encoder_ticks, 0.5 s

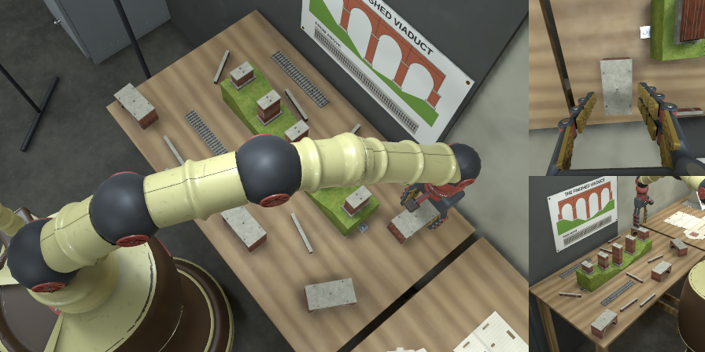R joints 26 55 17 50 0 58 -22, 741 -345 109, 0 0 -100, 6 100 0, 70. Torso joints 258. Base. Camera 223 -429 1298, 22 31 -93, 78 -63 -3
2343,2669,2237,2617,2047,2710,1794,70,258,0,0,2048

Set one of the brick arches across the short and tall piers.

2342,2683,2240,2611,2047,2700,1794,70,258,0,0,2048
